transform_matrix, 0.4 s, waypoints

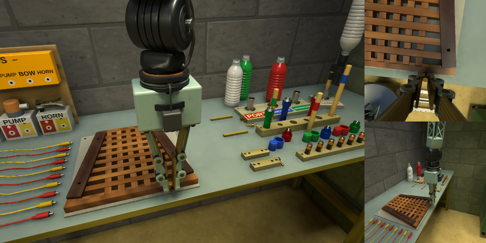R 522 -425 55, -1 1 -100, -3 -100 0, 12. Base. Camera 152 -356 429, 84 -23 -50, -27 -96 -2
matrix: 1.000 -0.029 -0.009 0.522 -0.029 -1.000 0.005 -0.425 -0.010 -0.005 -1.000 0.055; gripper: 0.012
base: 0.000 0.000 0.000

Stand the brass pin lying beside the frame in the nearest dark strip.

matrix: 0.999 -0.038 0.000 0.531 -0.038 -0.999 0.004 -0.425 0.000 -0.004 -1.000 0.058; gripper: 0.000
